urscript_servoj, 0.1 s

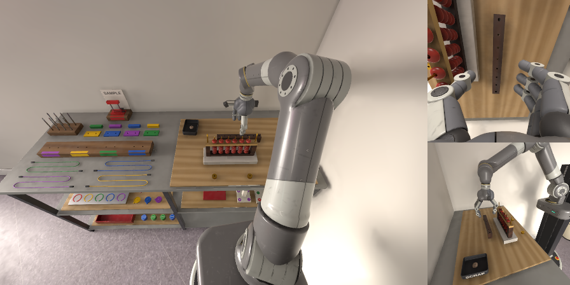R joints 25 33 21 90 -32 67 -10, 656 -104 154, 5 -1 -100, 99 -14 5, 88, tips 0 -62 176, 30 49 178, 0 49 178, -30 48 178. Torso joints 758. Base. Camera 17 145 774, 65 -10 -76, -15 -99 0
servoj([0.4411, 0.5771, 0.3703, 1.5706, -0.5547, 1.1607, -0.1816])
rq_move(107)
set_thumb([0.000, -0.062, 0.176])
set_index([0.030, 0.049, 0.178])
set_middle([0.000, 0.049, 0.178])
set_ring([-0.030, 0.048, 0.178])
set_torso([0.758])
set_base([0.000, 0.000, 0.0000])

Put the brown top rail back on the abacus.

servoj([0.4355, 0.6096, 0.3584, 1.6118, -0.5418, 1.0635, -0.1376])
rq_move(141)
set_thumb([0.000, -0.051, 0.176])
set_index([0.030, 0.037, 0.178])
set_middle([0.000, 0.037, 0.178])
set_ring([-0.030, 0.036, 0.178])
set_base([0.000, 0.000, -0.0003])
